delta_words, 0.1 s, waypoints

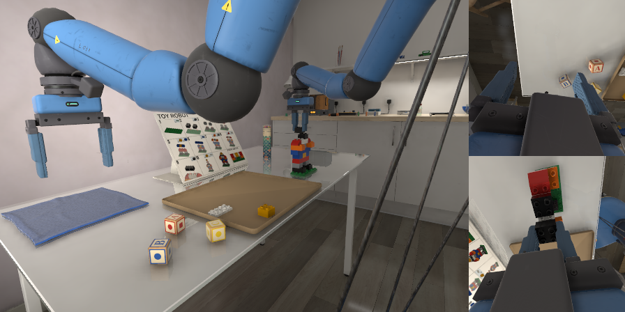R 267 88 1048, 0 100 0, 77 0 -63, 30. L -289 94 453, 0 100 0, 71 0 70, 94. Base. Camera 276, 0 19 98, 100 3 0

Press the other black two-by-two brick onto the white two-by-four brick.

R right 1 down 17 away 1 tipaway 0 close 29 L up 1
